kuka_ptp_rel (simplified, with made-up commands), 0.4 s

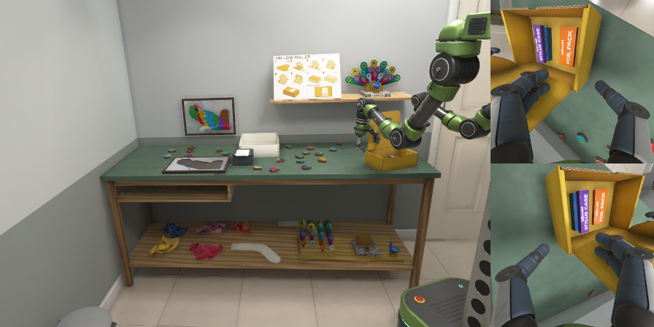R joints -4 27 85 -11 -112 -89, 623 -134 128, 2 50 -87, 0 87 50, 69, tips 0 -44 146, 12 42 147, -12 42 146. L joints -5 28 84 -11 -111 -90, 627 127 130, 1 -50 -87, 2 87 -50, 69, tips 0 44 145, 12 -43 147, -12 -42 146. Torso joints 636. Base. Camera -906 1355 703, 90 -29 -33, -32 -95 -4

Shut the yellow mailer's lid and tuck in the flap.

R: PTP_REL {A1 1.66, A2 -0.46, A3 0.81, A4 0.01, A5 -0.05, A6 -1.69}
R: GRIP(70.6)
L: PTP_REL {A1 1.65, A2 -0.49, A3 0.73, A4 0.03, A5 0.06, A6 -1.65}
L: GRIP(70.4)
L: SET_middle({middle_x 0.0, middle_y -1.2, middle_z 1.0})
